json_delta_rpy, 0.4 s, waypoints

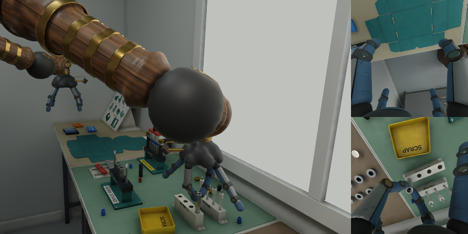R 508 -518 112, 0 0 -100, 97 -24 0, 14, tips 0 -18 178, 145 0 159, 0 16 178, -144 0 159. L 823 446 240, 0 0 -100, 0 -100 0, 195, tips 0 110 179, 110 0 179, 0 -110 179, -110 0 179. Camera -233 -817 520, 87 46 -20, 47 -88 4

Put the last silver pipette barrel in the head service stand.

{"right": {"position": {"x": 1.7, "y": 44.4, "z": 61.6}, "rotation": {"roll": 0.1, "pitch": 0.1, "yaw": 0.0}, "grip": 0.00, "thumb": {"thumb_x": 0.0, "thumb_y": 11.7, "thumb_z": -6.1}, "index": {"index_x": -13.3, "index_y": 0.0, "index_z": 10.5}, "middle": {"middle_x": 0.0, "middle_y": -17.0, "middle_z": -9.0}, "ring": {"ring_x": 14.0, "ring_y": 0.0, "ring_z": 10.7}}, "left": {"position": {"x": -0.6, "y": 0.4, "z": 0.3}, "rotation": {"roll": -0.1, "pitch": -0.1, "yaw": 0.0}}}
